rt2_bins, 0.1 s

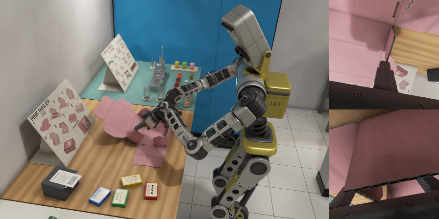R 517 -151 18, 48 0 -88, 1 100 0, 109. L 580 75 107, 75 0 -67, 0 100 0, 0. Base. Camera 235 1461 1099, 12 -84 -52, -99 -16 3

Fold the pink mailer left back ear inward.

0 128 128 128 128 128 128 0 120 128 127 128 139 128 255 128 128 128
